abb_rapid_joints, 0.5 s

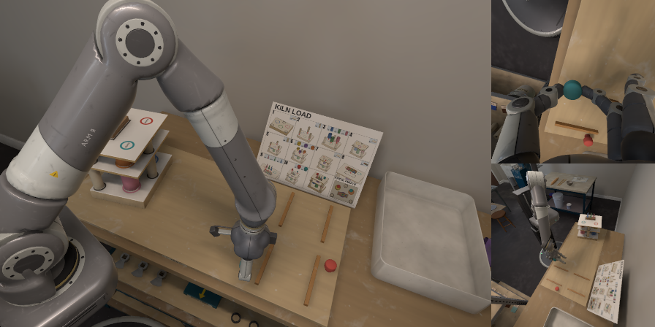R joints 11 34 -20 124 19 30 -95, 441 -211 921, 1 0 -100, 83 56 1, 28, tips 0 -28 175, 30 105 172, 0 24 177, -30 109 169. Torso joints 850. Base. Camera 56 -460 1711, 59 44 -67, 66 -75 8
MoveAbsJ [11.0,33.9,-20.4,124.0,19.3,30.2,-94.7], vmax, fine, tool0;
g_MoveTo 28.0;
Set_thumb [0.0,-27.8,174.8];
Set_index [30.3,104.7,172.3];
Set_middle [0.0,23.6,176.8];
Set_ring [-30.3,109.4,169.1];
Set_torso [849.6];
Set_base [0.0,0.0,0.0];

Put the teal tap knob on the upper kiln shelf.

MoveAbsJ [-10.5,17.4,-29.5,130.5,4.5,40.9,-73.0], vmax, fine, tool0;
g_MoveTo 13.5;
Set_thumb [0.0,-5.2,166.9];
Set_index [30.3,108.2,170.2];
Set_middle [0.0,-7.9,163.1];
Set_ring [-30.3,99.3,174.7];
Set_base [-0.1,0.0,0.0];
